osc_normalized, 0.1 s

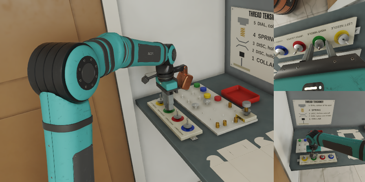R 543 476 41, 0 0 -100, -2 100 0, 39. Camera 163 -444 600, 24 87 -43, 94 -32 -14

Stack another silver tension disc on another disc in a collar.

[0.037, -0.012, 0.055, 0.000, 0.000, 0.000, 0.29]
